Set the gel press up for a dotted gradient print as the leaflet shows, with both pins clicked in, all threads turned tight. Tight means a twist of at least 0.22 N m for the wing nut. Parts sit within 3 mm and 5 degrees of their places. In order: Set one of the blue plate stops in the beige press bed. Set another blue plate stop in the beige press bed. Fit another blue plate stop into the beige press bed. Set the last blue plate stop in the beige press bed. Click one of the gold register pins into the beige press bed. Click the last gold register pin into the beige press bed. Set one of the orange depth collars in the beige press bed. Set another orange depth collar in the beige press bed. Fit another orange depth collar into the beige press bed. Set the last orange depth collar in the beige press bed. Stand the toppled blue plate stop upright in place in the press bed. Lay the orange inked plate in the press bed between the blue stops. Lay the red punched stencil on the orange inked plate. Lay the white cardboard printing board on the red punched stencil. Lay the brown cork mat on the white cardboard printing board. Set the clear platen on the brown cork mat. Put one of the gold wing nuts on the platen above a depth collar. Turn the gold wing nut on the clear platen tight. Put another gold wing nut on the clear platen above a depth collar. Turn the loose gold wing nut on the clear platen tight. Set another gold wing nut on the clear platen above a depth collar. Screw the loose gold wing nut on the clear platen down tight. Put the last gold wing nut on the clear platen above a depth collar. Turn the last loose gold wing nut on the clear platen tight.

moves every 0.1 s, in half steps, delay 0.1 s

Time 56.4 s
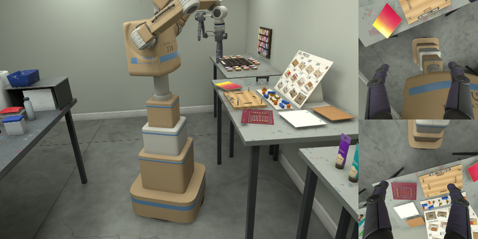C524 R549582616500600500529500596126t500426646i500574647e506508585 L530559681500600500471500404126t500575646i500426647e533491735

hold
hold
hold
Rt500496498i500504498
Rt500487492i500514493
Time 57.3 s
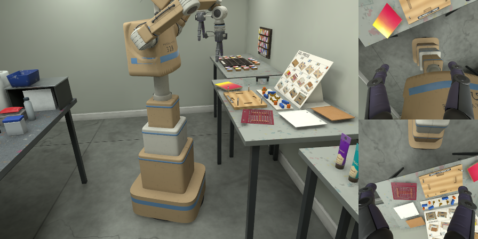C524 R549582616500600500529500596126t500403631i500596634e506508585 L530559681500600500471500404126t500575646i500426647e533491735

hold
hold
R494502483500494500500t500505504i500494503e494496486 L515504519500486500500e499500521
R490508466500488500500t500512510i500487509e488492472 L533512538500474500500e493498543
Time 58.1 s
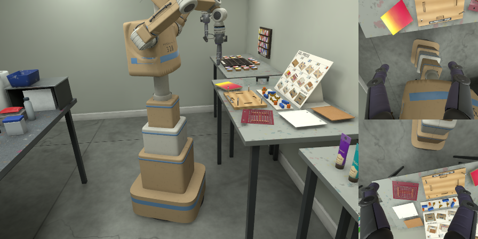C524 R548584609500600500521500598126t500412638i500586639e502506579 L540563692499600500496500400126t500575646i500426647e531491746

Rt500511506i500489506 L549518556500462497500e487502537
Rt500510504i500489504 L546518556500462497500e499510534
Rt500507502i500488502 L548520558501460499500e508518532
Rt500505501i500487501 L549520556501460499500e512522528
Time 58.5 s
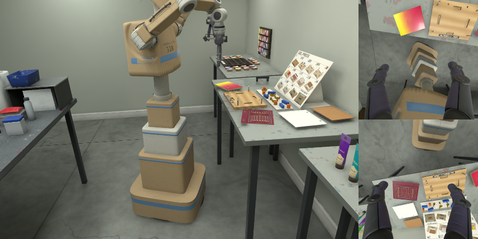C524 R547584609500600500520500598126t500427646i500572646e502505579 L550567704500600500523500403126t500575646i500426647e529491754

Rt500504500i500488500 L547520555501462499500e512522525
Rt500506500i500488500 L546518553501462499500e505514521
Rt500510500i500489500 L547518555501462499500e502508515
Rt500510500i500488500 L547518555501462499500e503512514
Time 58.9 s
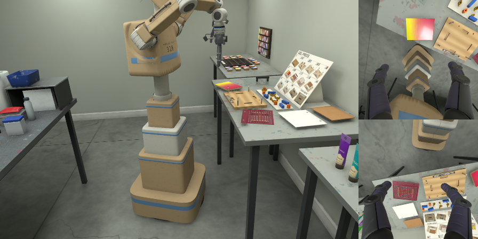C524 R548584609500600500520500598107t500434646i500557647e502505579 L561572715499600500550500413126t500575646i500426647e530496761

Rt500509500i500488500 L547516555501462499500e510516512
Rt500508500i500488500 L549518556501462499500e513520512
Rt500507500i500488500 L547518555501462499500
Rt500508500i500488500 L547520555501462499500
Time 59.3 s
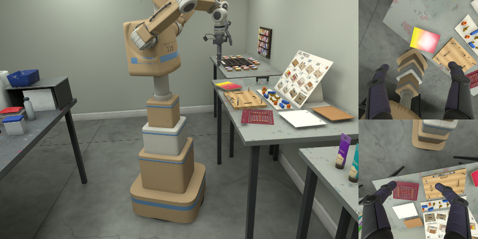C524 R548584609500600500520500598082t500445646i500544647e502505579 L572576727500600500571500430126t500575646i500426647e531499764

Rt500509500i500488500 L546518553501462499500
Rt500509500i500488500 L546518553501462499500
Rt500509500i500488500 L539514547501468499500
Rt500509500i500488500 L533512538501472499500
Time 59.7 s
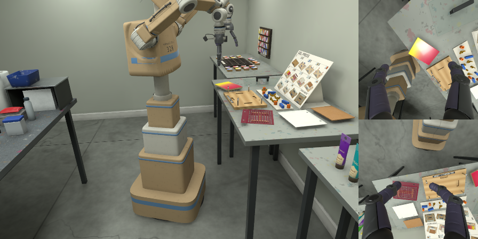C524 R548584609500600500520500598058t500456646i500530647e502505579 L582581739499600500588500452126t500575646i500426647e535503766

Rt500511500i500495500 L516504521
Rt500512500i500495500 L505500507501494499500
Rt500512500
Rt500512500
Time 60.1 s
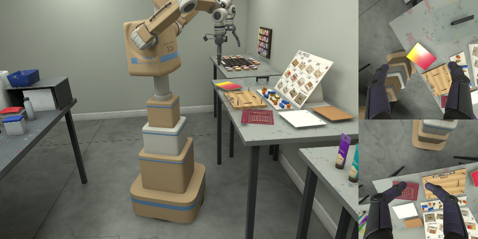C524 R548584609500600500520500598037t500469646i500522647e502505579 L586582743500600500592500460126t500575646i500426647e536505766

Rt500511497i500482494
Rt500505500i500499500
R494496497i500502500 L496496496
L494494495
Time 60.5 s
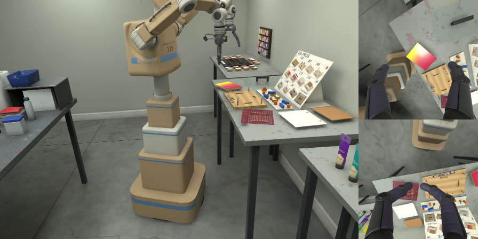C524 R548584609500600500520500598017t500480645i500513645e502505579 L586582743500600500592500460126t500575646i500426647e536505766

R494496497i500505501
hold
L496496499
hold
B500500501
B501498505
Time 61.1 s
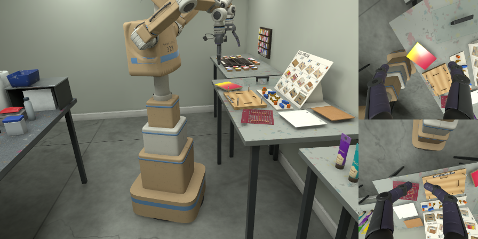C524 R547584609500600500520500598025t500479646i500520646e502505578 L585582742500600500592500460126t500575646i500426647e536505766

B503494513
B505489522
B506486530
B508482539
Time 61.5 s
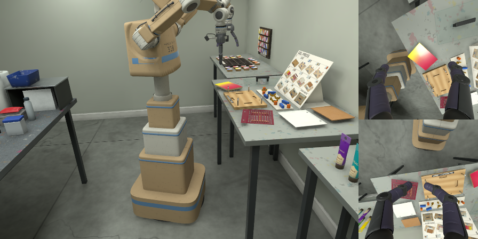C524 R550584609500600500516500599025t500479646i500520646e505505577 L582582745500600500593500464126t500575646i500426647e533505766

B510478547
B512475553
B514472561
B516470567
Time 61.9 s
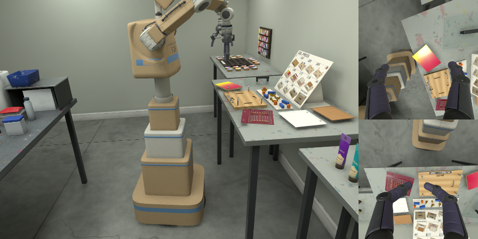C524 R559584612500600500502500600025t500479646i500520646e518505575 L572582750500600500597500477126t500575646i500426647e522505765

B517467573
B518465576
B519462581
B520462583
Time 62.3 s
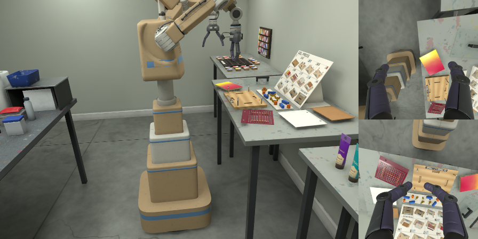C524 R572584619500600500481500598025t500479646i500520646e539505574 L556582757500600500600500498126t500575646i500426647e504505761

B520462585
B520461586
B520461586
B521461587
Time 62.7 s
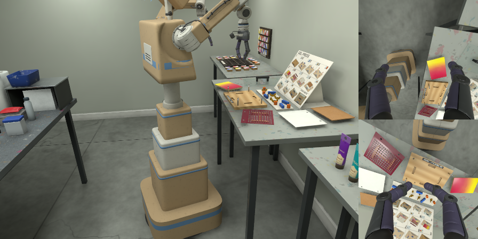C524 R585584630500600500458500591025t500479646i500520646e563505578 L535582760500600500597500523126t500575646i500426647e484505751

B521461585
B520462584
B519463581
B518465576
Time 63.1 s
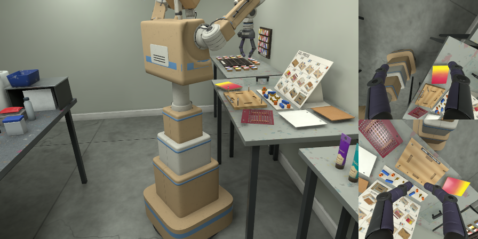C524 R594584644500600500437500578025t500479646i500520646e586505588 L515582758500600500589500546126t500575646i500426647e468505737

B517467571
B516470567
B513473559
B512476553
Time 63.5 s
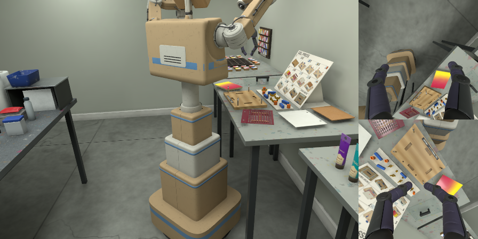C524 R600584657500600500423500564025t500479646i500520646e603505601 L499582753500600500578500563126t500575646i500426647e456505722

B510479546
B508482539
B506486530
B505490521
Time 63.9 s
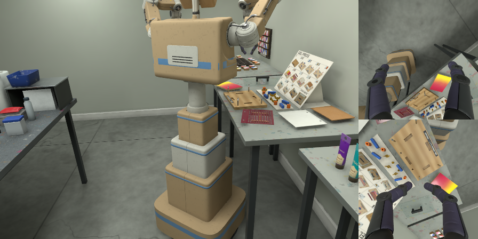C524 R601584665500600500415500553025t500479646i500520646e613505612 L490582748500600500569500572126t500575646i500426647e450505711

B503494513
hold
hold
hold
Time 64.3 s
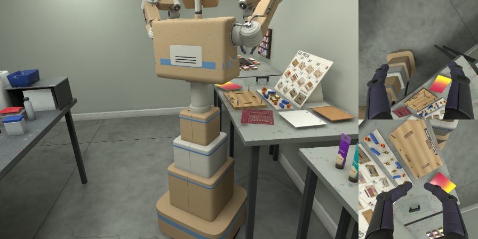C524 R602584668500600500414500551025t500479646i500520646e616505615 L487582746500600500567500574126t500575646i500426647e449505707

hold
hold
R518514481500492500500e511498488
R533530465500484500500e529500475
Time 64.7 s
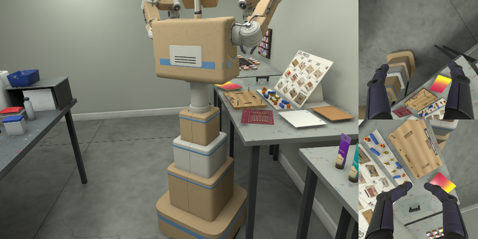C524 R602584668500600500414500550025t500479646i500520646e616505615 L487582746500600500567500574126t500575646i500426647e449505707

R546546447500476500500
R554552441500470500500
R558558437500468500500
R563560435500468500500
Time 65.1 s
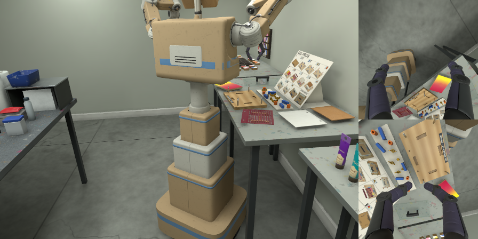C524 R612594658500600500406500534025t500479646i500520646e625507608 L487582746500600500567500574126t500575646i500426647e449505707

R560560435500468500500
R560560435500468500500
R560560435500468500500
R560560438500468500500e546546450
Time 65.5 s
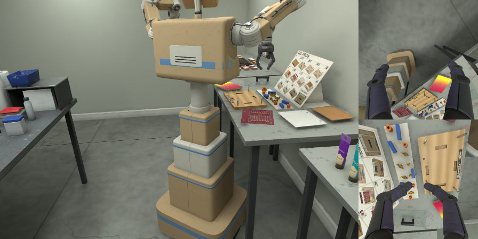C524 R624607645500600500401500512025t500479646i500520646e636513598 L487582746500600500567500574126t500575646i500426647e449505707

R561560437500468500500e546558447
R563560435501468499500e540558445
R560558435501468499500e532556448
R558558437500468497500e528556447
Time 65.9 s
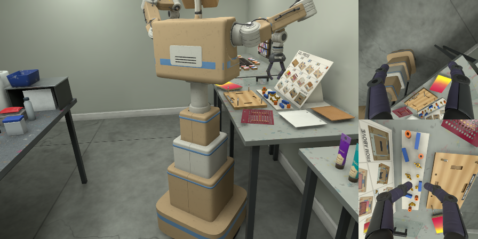C524 R637620632499600500401499489025t500479646i500520646e645524586 L487582746500600500567500574126t500575646i500426647e449505707

R556558440499470499500e522554450
R552558447500472500500e517552455
R533550465501480499500e509540476
R516540480501490499500e504532493
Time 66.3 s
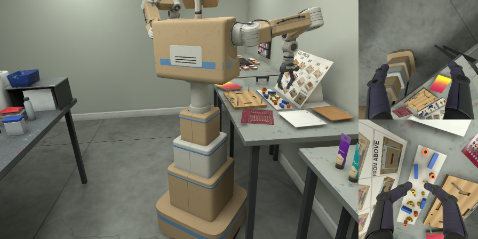C524 R648632621499600500405499469025t500479646i500520646e650535575 L487582746500600500567500574126t500575646i500426647e449505707

R504524493e502522504
hold
hold
R497496497
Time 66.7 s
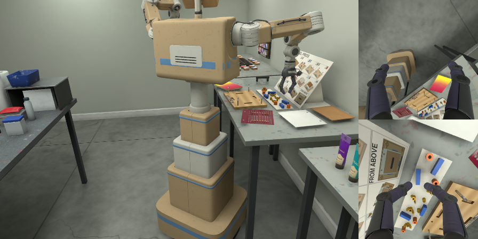C524 R650637620500600500406500466025t500479646i500520646e651539573 L487582746500600500567500574126t500575646i500426647e449505707

hold
hold
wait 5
R497496500
hold
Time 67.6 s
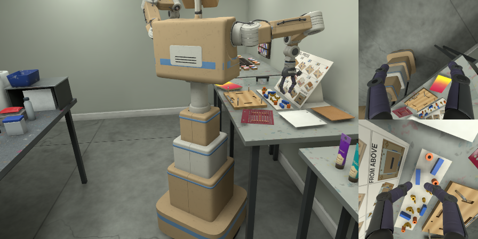C524 R649637620500600500406500466025t500479646i500520646e651539573 L487582746500600500567500574126t500575646i500426647e449505707

hold
R499498499
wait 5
R497518500
R499540501
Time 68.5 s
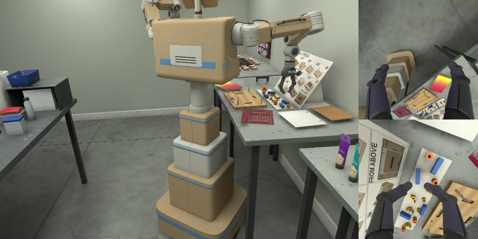C524 R649637620500600500406500466025t500479646i500520646e651539573 L487582746500600500567500574126t500575646i500426647e449505707

R499554501499500499500
R500554500e499544518
R499546499
R497532497
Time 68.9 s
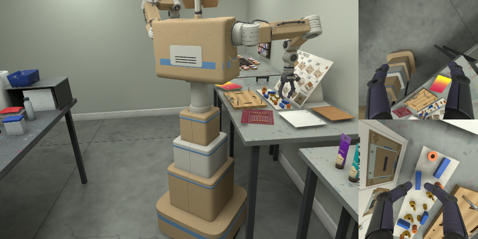C524 R649647621500600499406500466025t500479646i500520646e651546577 L487582746500600500567500574126t500575646i500426647e449505707

R497516497
hold
hold
R500496500
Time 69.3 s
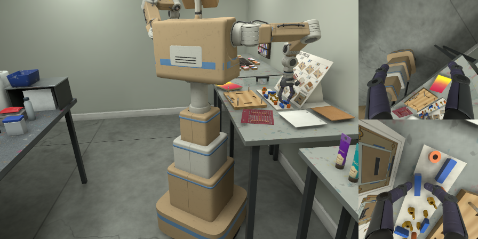C524 R649652620500600499406500466025t500479646i500520646e651549577 L487582746500600500567500574126t500575646i500426647e449505707

Rt500506499i500495500
hold
Rt500506500
Rt500505500i500495500
Rt500504500i500495500
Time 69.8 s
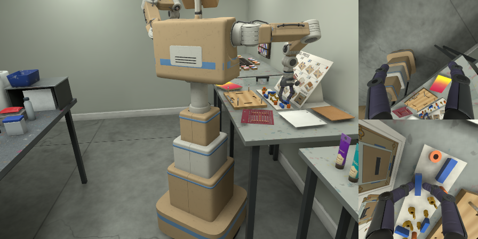C524 R649652621500600500406500467015t500484646i500516646e651549578 L487582746500600500567500574126t500575646i500426647e449505707

Rt500505500
Rt500503499i500495498
Rt500509496i500487494
Rt500514493i500479490
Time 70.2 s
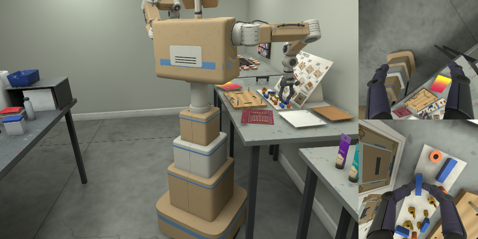C524 R649652621500600500406500467011t500487647i500514647e651549577 L487582746500600500567500574126t500575646i500426647e449505707

Rt500515493i500478490
R499494499t500515493i500478489
R499472499
R499444499
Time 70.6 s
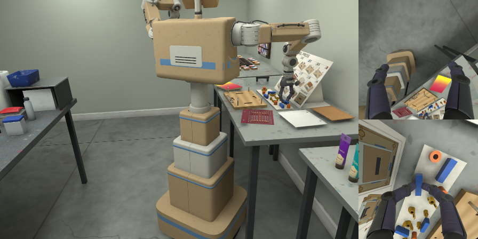C524 R649651621500600499406500467008t500488646i500513646e651549577 L487582746500600500567500574126t500575646i500426647e449505707

R493418502i500478490
R483410509500502500500
R460430528500508500500
R435460549499514501500
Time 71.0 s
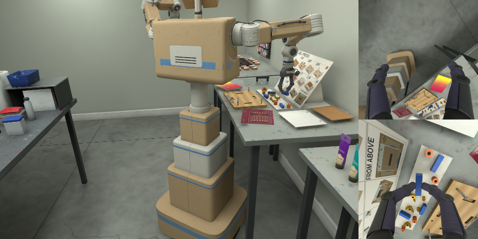C524 R647635622501600500405501468008t500488646i500513646e651542574 L487582746500600500567500574126t500575646i500426647e449505707

R422484561499518501500e485488581
R415494566499518501500
R415498563500518500500
R415498563501518501500
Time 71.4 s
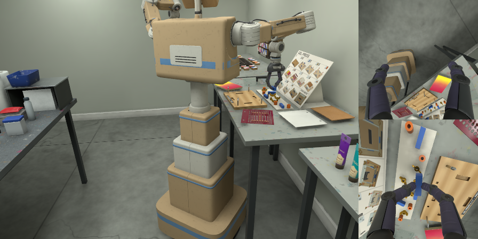C524 R631633635500600499402500479008t500488646i500513646e648539588 L487582746500600500567500574126t500575646i500426647e449505707

R418500563501518501500
R423508560501518501500
R438534546500514500500
R457556531500510500500
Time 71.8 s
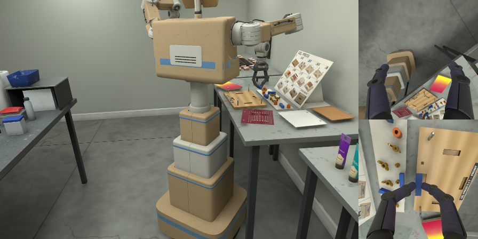C524 R615634648500600500400500492008t500488646i500513646e641541605 L487582746500600500567500574126t500575646i500426647e449505707

R479560514
R493550502e489530515
R500528497
R501508496
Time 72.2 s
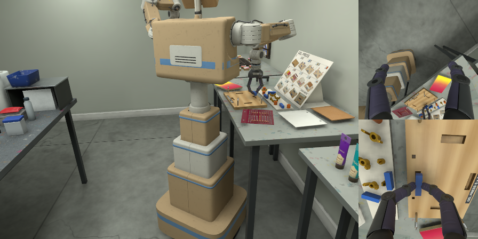C524 R611646651500600499400500495008t500488646i500513646e636549613 L487582746500600500567500574126t500575646i500426647e449505707

hold
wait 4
R501496496
hold
hold
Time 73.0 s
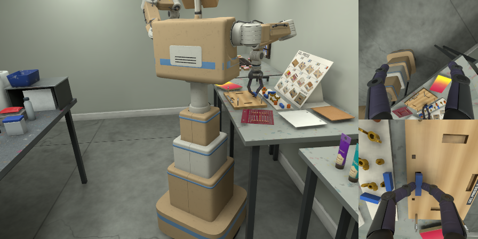C524 R611646651500600499400500495008t500488646i500513646e636549613 L487582746500600500567500574126t500575646i500426647e449505707

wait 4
R501500499
R503506500501500501500
R503508500
R501510499
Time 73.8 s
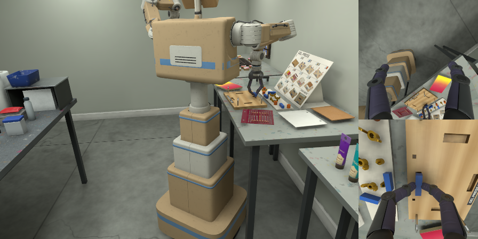C524 R611647651500600500400500495008t500488646i500513646e636550612 L487582746500600500567500574126t500575646i500426647e449505707

R500508497500498500500
R500508497
R500508497
R500510497
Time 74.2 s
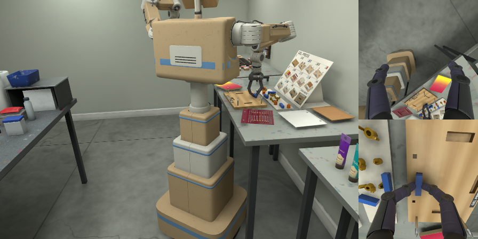C524 R612649651500600500400499494008t500488646i500513646e636551613 L487582746500600500567500574126t500575646i500426647e449505707

R500508497
R500508497
R500498497
hold
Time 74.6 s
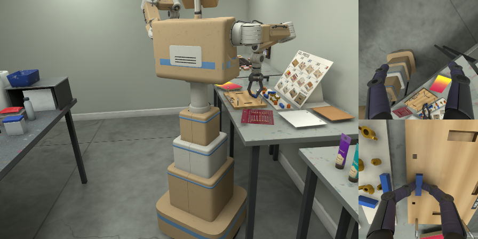C524 R612650651500600500400500494008t500488645i500513646e636552613 L487582746500600500567500574126t500575646i500426647e449505707

hold
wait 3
Rt500509496i500485494
Rt500502499i500496499
Rt500498500i500501500
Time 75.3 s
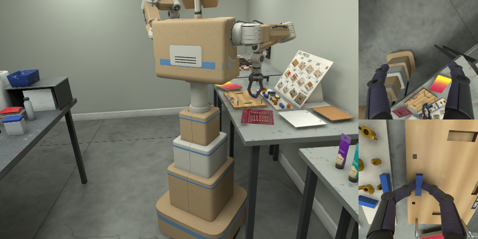C524 R612650651500600500400500494008t500488645i500513646e636552613 L487582746500600500567500574126t500575646i500426647e449505707

Rt500497500i500504500
Rt500493500i500507500
Rt500492500i500507500
Rt500492500i500507500
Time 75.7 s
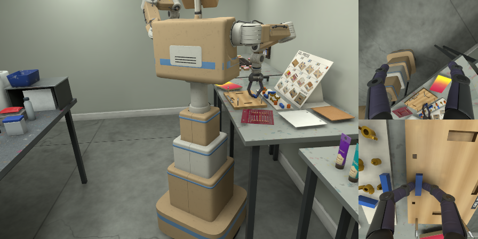C524 R612650651500600500400500494015t500485645i500516646e636552613 L487582746500600500567500574126t500575646i500426647e449505707

Rt500494500i500506500
R500488497
R500462497t500499500i500499500
R501434499500498500500t500507498i500488497
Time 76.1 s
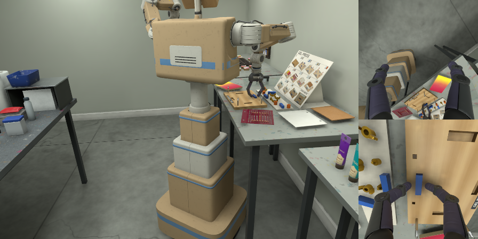C524 R612650651500600500400499494030t500476645i500523646e636552613 L487582746500600500567500574126t500575646i500426647e449505707

R509416502500490500500t500500501i500500501
R519420506500480500500t500502500i500497499
R530448512500470500500t500498501i500503501
R535474516500464500500t500501501i500501501
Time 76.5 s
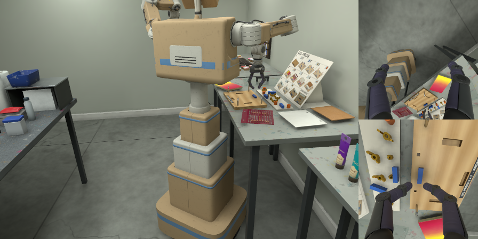C524 R613635652500600500401500487024t500478646i500519646e638543610 L487582746500600500567500574126t500575646i500426647e449505707

R539492517500462500500
R539496517501462499500t500501500
R539498517501460499500
R536498517501460499500
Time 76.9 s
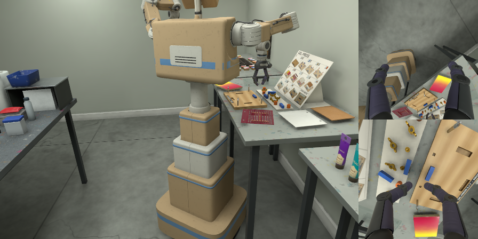C524 R621632656500600500408500462025t500479646i500520647e638540610 L487582746500600500567500574126t500575646i500426647e449505707

R537498516500460500500
R536498517500462500500
R537498516501460499500
R537498516501460499500e484488518
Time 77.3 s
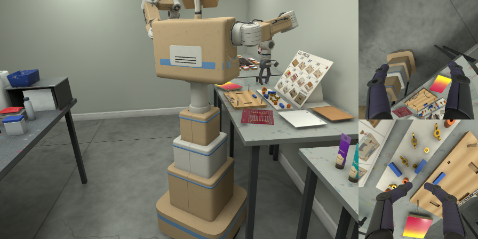C524 R629632660499600500422499438024t500480646i500520647e636539612 L487582746500600500567500574126t500575646i500426647e449505707

R536496517501462499500e480490522
R536496517501462499500e484502520
R536500517500460500500e481506523
R539510514500460500500e484520523
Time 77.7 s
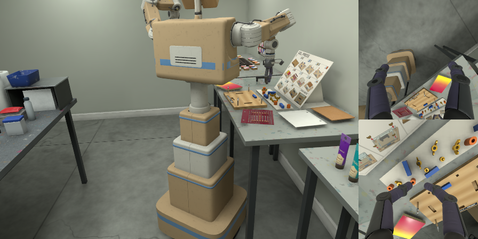C524 R636632664500600500442500418024t500479646i500520647e634537615 L487582746500600500567500574126t500575646i500426647e449505707

R537524516501462499500e480540525
R533538514501466499500e480552531
R519548506501480499500e481552523
R506544500501492499500
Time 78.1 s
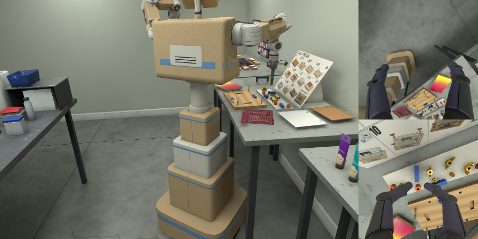C524 R644637668500600500466500406024t500479646i500520647e630543620 L487582746500600500567500574126t500575646i500426647e449505707

R500526497
R498508496
hold
hold
